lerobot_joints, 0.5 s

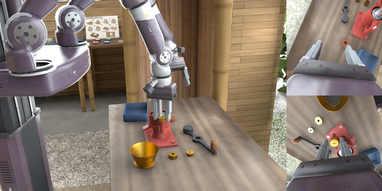R joints -25 40 38 79 0 23 -48, 426 -18 124, -1 0 -100, -96 29 1, 36. L joints 29 45 41 63 52 47 41, 498 284 144, 23 -52 -82, -92 -39 -1, 76. Torso joints 838. Base. Camera 453 -956 552, -9 93 -35, 100 8 -5
{"right_j1.pos": -24.9, "right_j2.pos": 39.7, "right_j3.pos": 37.7, "right_j4.pos": 79.4, "right_j5.pos": 0.4, "right_j6.pos": 23.3, "right_j7.pos": -48.3, "right_grip.pos": 38, "left_j1.pos": 28.8, "left_j2.pos": 45.5, "left_j3.pos": 41.3, "left_j4.pos": 63.5, "left_j5.pos": 51.9, "left_j6.pos": 46.5, "left_j7.pos": 41.5, "left_grip.pos": 81, "t1.pos": 837.6, "forward.pos": 0.0, "left.pos": 0.0, "turn_left.pos": 0.0}

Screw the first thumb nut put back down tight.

{"right_j1.pos": -24.9, "right_j2.pos": 39.6, "right_j3.pos": 37.9, "right_j4.pos": 79.4, "right_j5.pos": 0.4, "right_j6.pos": 23.3, "right_j7.pos": -116.3, "right_grip.pos": 38, "left_j1.pos": 28.8, "left_j2.pos": 45.5, "left_j3.pos": 41.3, "left_j4.pos": 63.5, "left_j5.pos": 51.9, "left_j6.pos": 46.5, "left_j7.pos": 41.5, "left_grip.pos": 81, "t1.pos": 837.6, "forward.pos": -0.2, "left.pos": 0.0, "turn_left.pos": 0.0}
